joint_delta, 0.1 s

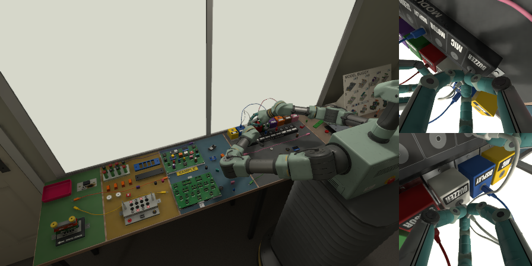R joints 66 7 -76 61 70 -50 22, 690 92 79, 50 51 -70, 49 51 71, 4, tips 0 -7 144, 11 4 145, -11 5 145. L joints 53 44 -72 102 58 -54 43, 595 151 55, 58 -39 -72, -59 40 -70, 4, tips 0 6 143, 11 -4 145, -10 -4 145. Torso joints 428. Base. Camera -338 821 1099, 70 -25 -67, -35 -94 -2

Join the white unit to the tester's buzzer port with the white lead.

R499498500494502502495499t500499500i478496487m522498488 L499497499495500503497497t500500500i480503489m521502489 B500500500
